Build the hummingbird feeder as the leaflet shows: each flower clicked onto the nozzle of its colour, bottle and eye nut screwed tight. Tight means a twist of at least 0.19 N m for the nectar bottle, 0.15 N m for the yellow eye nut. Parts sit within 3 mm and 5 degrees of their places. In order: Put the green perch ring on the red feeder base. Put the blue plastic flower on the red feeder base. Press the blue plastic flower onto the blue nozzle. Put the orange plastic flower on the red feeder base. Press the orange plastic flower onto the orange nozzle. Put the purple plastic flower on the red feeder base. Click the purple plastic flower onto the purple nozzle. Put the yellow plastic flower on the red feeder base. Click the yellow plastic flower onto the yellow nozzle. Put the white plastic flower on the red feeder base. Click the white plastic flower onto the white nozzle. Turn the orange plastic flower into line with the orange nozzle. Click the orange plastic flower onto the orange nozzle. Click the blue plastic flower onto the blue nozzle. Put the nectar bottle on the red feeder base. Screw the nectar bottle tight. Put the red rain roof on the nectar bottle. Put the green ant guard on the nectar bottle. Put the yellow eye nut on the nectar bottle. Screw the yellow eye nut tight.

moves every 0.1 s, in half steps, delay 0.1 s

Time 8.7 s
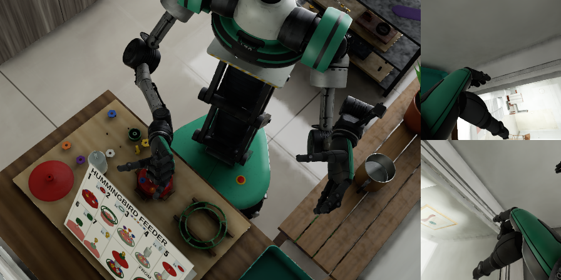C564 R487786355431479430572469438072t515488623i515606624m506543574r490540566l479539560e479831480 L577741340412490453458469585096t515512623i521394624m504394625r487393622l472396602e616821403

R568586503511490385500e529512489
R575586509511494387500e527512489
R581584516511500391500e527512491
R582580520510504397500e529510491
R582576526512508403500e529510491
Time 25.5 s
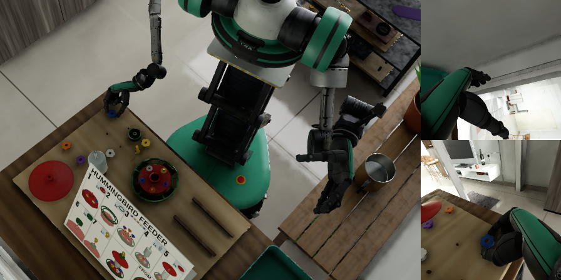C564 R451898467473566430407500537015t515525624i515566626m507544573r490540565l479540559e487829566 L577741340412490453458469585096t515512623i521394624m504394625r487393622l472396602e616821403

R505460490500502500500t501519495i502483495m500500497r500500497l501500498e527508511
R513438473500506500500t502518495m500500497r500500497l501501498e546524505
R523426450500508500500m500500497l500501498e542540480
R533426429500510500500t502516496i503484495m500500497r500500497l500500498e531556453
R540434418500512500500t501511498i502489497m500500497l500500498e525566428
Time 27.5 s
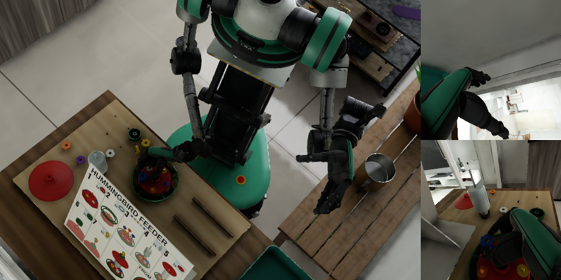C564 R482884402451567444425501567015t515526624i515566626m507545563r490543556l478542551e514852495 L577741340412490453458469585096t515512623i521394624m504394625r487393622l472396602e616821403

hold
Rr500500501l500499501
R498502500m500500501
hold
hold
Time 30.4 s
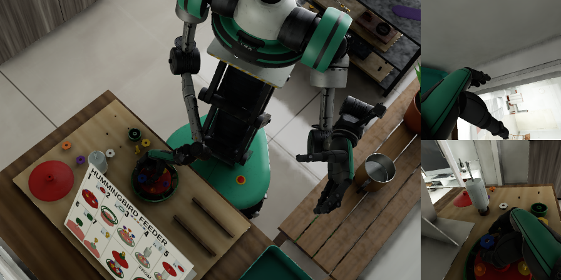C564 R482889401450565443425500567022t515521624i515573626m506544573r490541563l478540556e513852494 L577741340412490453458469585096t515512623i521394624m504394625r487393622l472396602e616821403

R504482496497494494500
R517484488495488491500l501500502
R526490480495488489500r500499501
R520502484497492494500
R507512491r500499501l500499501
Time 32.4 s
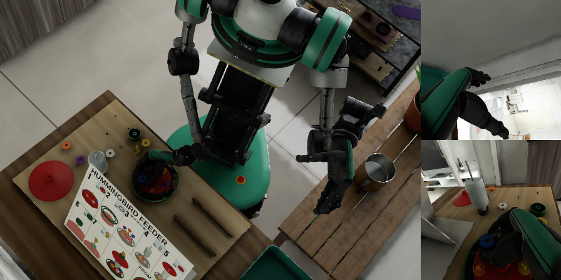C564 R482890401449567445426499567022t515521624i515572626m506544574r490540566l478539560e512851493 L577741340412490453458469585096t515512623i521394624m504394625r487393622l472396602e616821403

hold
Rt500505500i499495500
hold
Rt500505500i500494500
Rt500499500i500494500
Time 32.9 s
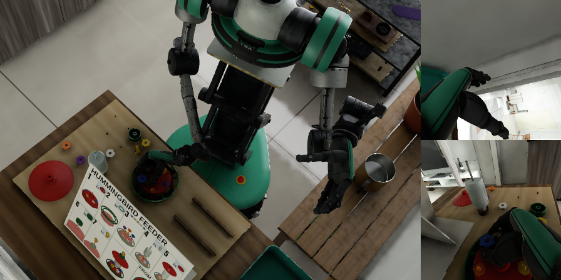C564 R482890401450567445426499567016t515525625i515568626m506544574r490540566l478539560e512851493 L577741340412490453458469585096t515512623i521394624m504394625r487393622l472396602e616821403

Rt500501500i500498500
Rt501508498i501493498m500500499r500500499
Rt502516496i502488496m500500497r500500497l501501498
Rt502520495i503483495
R500498500m500500497r500500497l501501497
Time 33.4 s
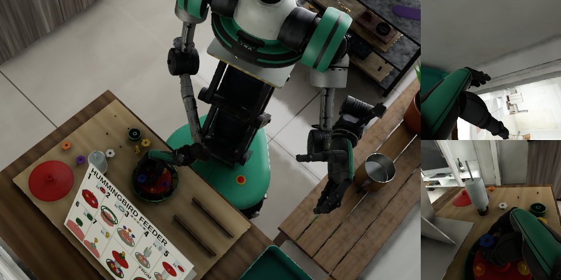C564 R482890401450567445426499567014t515525624i515566625m506544572r490540564l479539558e512851493 L577741340412490453458469585096t515512623i521394624m504394625r487393622l472396602e616821403

R500494500m500500497r500500497
R500492500m500500497l500500498
Rm500500497r500500497l500500498
hold
Rm500500497r500501497l500501498
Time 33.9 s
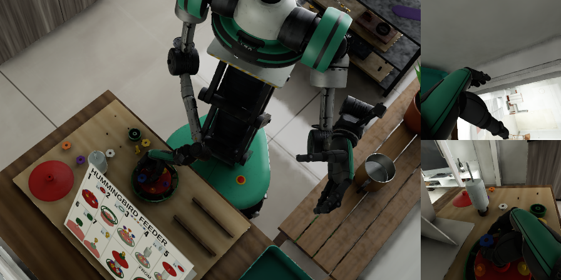C564 R482889401450567445426499567014t515526624i516566626m506544567r490540559l479540554e512851493 L577741340412490453458469585096t515512623i521394624m504394625r487393622l472396602e616821403

hold
R498492500m500500497r500501498l500501498
R498482500
R500480502
Rm500501499r499501499l500501499
hold
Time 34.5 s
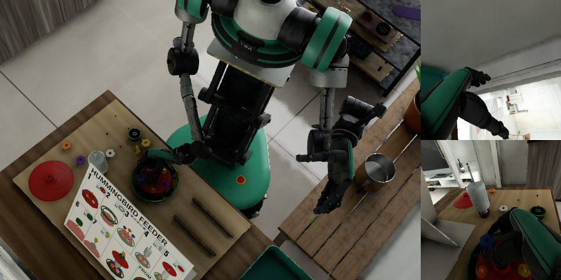C564 R482886402450567445426499567014t515526624i516566626m506544564r490541557l478541552e511851493 L577741340412490453458469585096t515512623i521394624m504394625r487393622l472396602e616821403

Rt502512497i501488497m500501499r500501499
Rt501508498i500492498r500501499
hold
R500500500i501492498
R502506498m500500501
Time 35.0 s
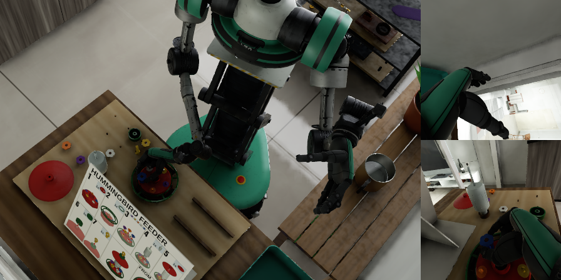C564 R482886402449567445426499567015t515525624i515566626m506545563r490543556l478542551e511851493 L577741340412490453458469585096t515512623i521394624m504394625r487393622l472396602e616821403

R502514498498500502500
R502518500
R502516502
R502510500
R500504500
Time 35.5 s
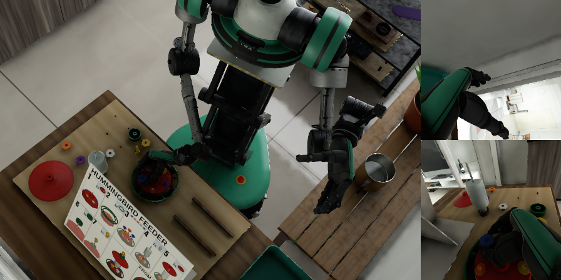C564 R482890401449566444426499567015t515526624i515567626m506545563r490543556l478542551e512851493 L577741340412490453458469585096t515512623i521394624m504394625r487393622l472396602e616821403

hold
hold
Rt500504499i500496499
R500498500t500501500i500499500
Rt500499500i500501500
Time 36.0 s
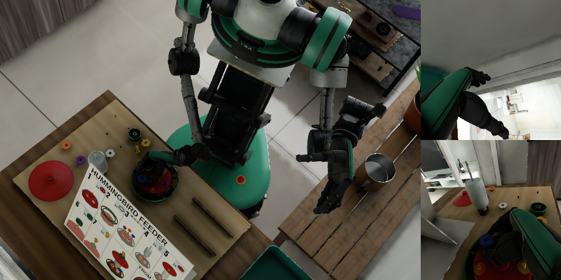C564 R482890401449566444426499567016t515525624i515567626m506545563r490543556l478542551e512851493 L577741340412490453458469585096t515512623i521394624m504394625r487393622l472396602e616821403

Rt500498500i500501500
Rt500498500i500502500
Rt500497500i500503500
Ri500504500m500499502r500499501l500499501
Rm500499505r500499502
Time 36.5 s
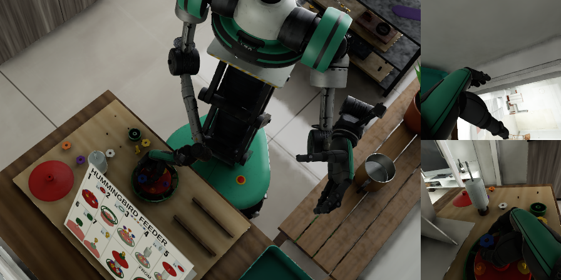C564 R482890401449566444426499567021t515522624i515571626m506545564r490543556l478542551e512851493 L577741340412490453458469585096t515512623i521394624m504394625r487393622l472396602e616821403

Rm500500506r500498506l500499503
Rm500500506r500499504l501498506
R500498500i500499500m500499505
R500496500m500500502r500500502l500500503
R500490500500498500500m500500502l500500502
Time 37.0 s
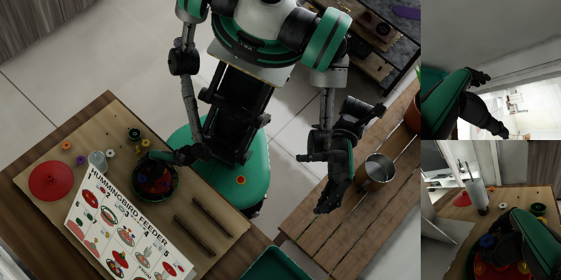C564 R482890401449566444426499567022t515521624i515573626m506544572r490541561l478539557e512851493 L577741340412490453458469585096t515512623i521394624m504394625r487393622l472396602e616821403

R502484498498494496500m500500502r500500502
R509482493495488491500r500500502
R520484482493486489500r500500502l501500501
R522494482495488491500r500500502
R511508487496494496500r500500502
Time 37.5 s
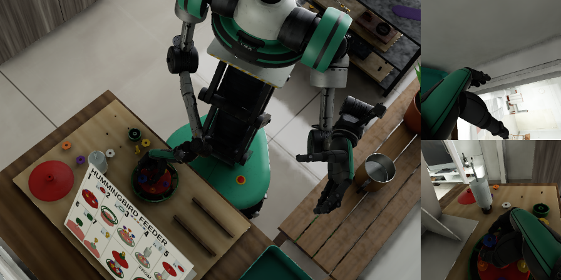C564 R484886399456566439422505562022t515521624i515572626m507543574r490541564l478539559e511852495 L577741340412490453458469585096t515512623i521394624m504394625r487393622l472396602e616821403

R501518494
R499524494
R496528496
Ri498501500
R500514500
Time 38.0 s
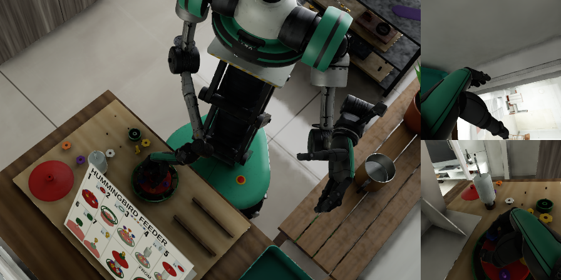C564 R486887397458565437420507560021t515521624i517571626m506543574r490541566l479539560e512852494 L578741341412490453458469586096t515512623i521394624m504394625r487393622l472396602e616821403

R502494502
R495488510504502498500
R480496520506508503500i497501500e490500501
R476508522505512507500i499500500
R484520515505512509500i501500500
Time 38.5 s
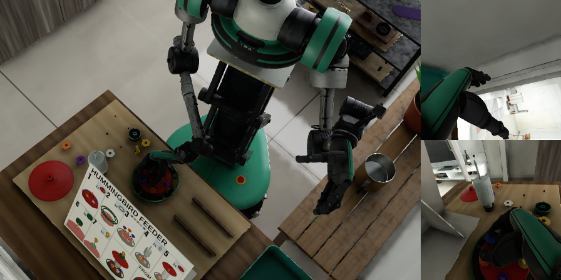C564 R483887400455567441422504563022t515521624i514573626m507543574r490541566l479539560e511852495 L577741340412490453458469585096t515512623i521394624m504394625r487393622l472396602e616821403

R493520505505510507500
R500512500
hold
hold
hold
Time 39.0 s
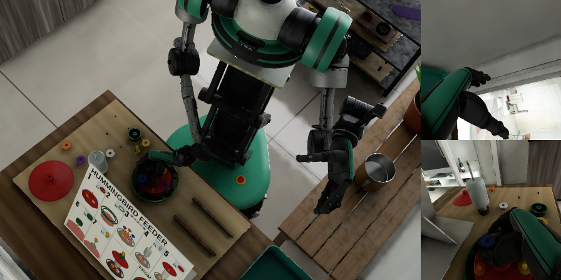C564 R482890401450567445426499567022t515521624i515573626m507543574r490541566l479539560e512851493 L577741340412490453458469585096t515512623i521394624m504394625r487393622l472396602e616821403

Rt500505500i500494500
hold
Rt500505500i500494500
Rt500499500i500494500
Rt500505499i500493498m500500499
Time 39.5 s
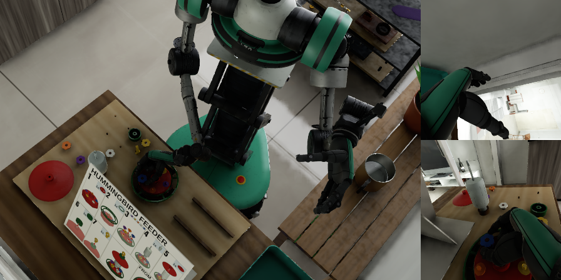C564 R482890401450567445426499567016t515525625i515568626m507543574r490541566l479539560e512851493 L577741340412490453458469585096t515512623i521394624m504394625r487393622l472396602e616821403

Rt501513497i502488496m500500497r500500497l500500497
Rt501519495i502484495
Rm500500497r500500497l501500497
R500496500t502519495i502484495m500500497r500500497l501501498
R500492502t502518495m500500497l501501498
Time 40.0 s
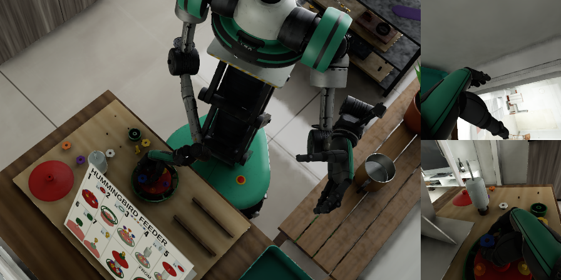C564 R482890401450567445426499567014t515526624i515566625m507544571r490540563l479540556e512851493 L577741340412490453458469585096t515512623i521394624m504394625r487393622l472396602e616821403

R498492502m500500497r500500497l500500498
Rm500500497r500500497l500500498
hold
Rm500500497r500501497l500501498
hold
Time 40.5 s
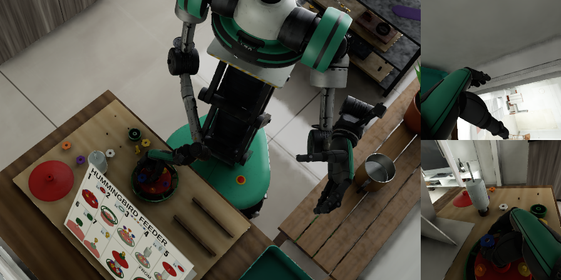C564 R482889401450567445426499567014t515526624i515566625m507544566r490540559l479540553e512851493 L577741340412490453458469585096t515512623i521394624m504394625r487393622l472396602e616821403

R500492500
R500482500m500501498r500501499l500501499
R500480502
hold
Rr499501499
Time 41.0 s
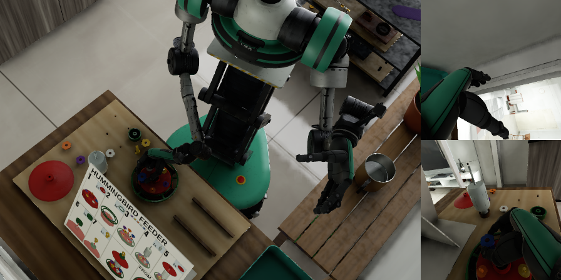C564 R482886402450567445426499567014t515526624i515566625m507545563r490542556l478542551e511851494 L577741340412490453458469585096t515512623i521394624m504394625r487393622l472396602e616821403

hold
hold
R502506498500500498500
R502514496502500496500
R500518498
R500516500
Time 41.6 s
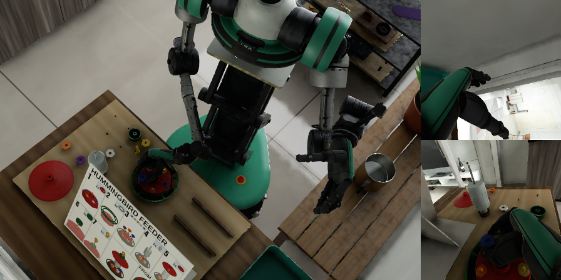C564 R482888401451568446426500567014t515526624i515566625m507545563r490543556l478542551e512851493 L577741340412490453458469585096t515512623i521394624m504394625r487393622l472396602e616821403

R500510500
hold
hold
hold
hold
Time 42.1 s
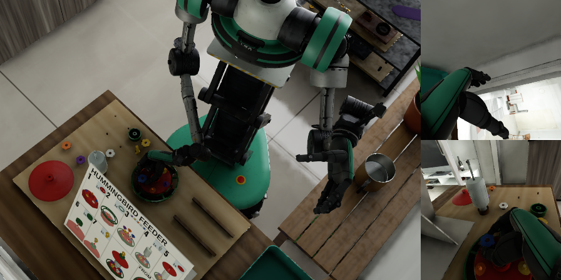C564 R482890401451568446426500567014t515526624i515566625m507545563r490543556l478542551e512851493 L577741340412490453458469585096t515512623i521394624m504394625r487393622l472396602e616821403

Rt501513497i502487496
Rt500504499i500496499
Rt500499500i500501500
Rt500499500i500501500
Rt500498500i500501500
Rt500498500i500502500
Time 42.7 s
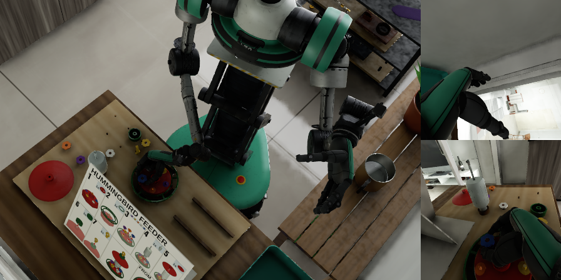C564 R482890401451568446426500567017t515524624i515568626m507545563r490543556l478542551e512851493 L577741340412490453458469585096t515512623i521394624m504394625r487393622l472396602e616821403

Rt500497500i500503500
Ri500503500m500500501r500500501l500500501
Rt500499500m500499505r500500503l501498503
Ri500501500m500498507r500499503l501497504
Rm500499507r500498506l500499504
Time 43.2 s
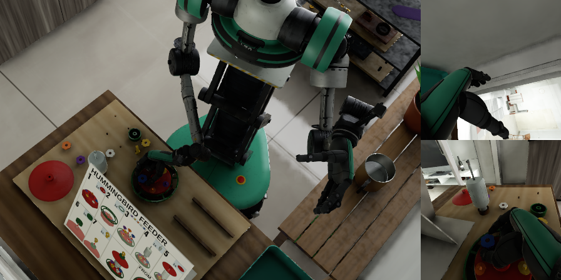C564 R482890401451568446426500567021t515522624i515572626m507544564r490542557l478541552e512851493 L577741340412490453458469585096t515512623i521394624m504394625r487393622l472396602e616821403

R500496500m499500506r500499504l500500503
R500492500r500500504l500500503
R502486500496496498500r500500502
R506482497494492495500m500500502r500500502
R515484489493488493500r500500502l501500501
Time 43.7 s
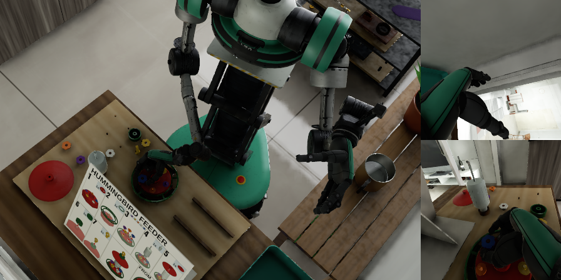C564 R482888401452568444425501566021t515522624i515572626m506543573r490541564l478540558e512851493 L577741340412490453458469585096t515512623i521394624m504394625r487393622l472396602e616821403

R524490482491488493500
R519504486492492495500r500499501l501500501
R509514493
R498522496500498500500
R497528494
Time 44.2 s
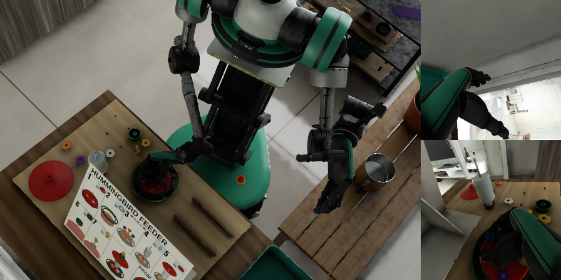C564 R486887398459566437420508560021t515522624i516573626m506543574r490540566l479539559e512852495 L577741340412490453458469585096t515512623i521394624m504394625r487393622l472396602e616821403

R497528494
R498522496e494498497
R500506500e492500503
R499490506502500496500i496500500
R488490515504506500500
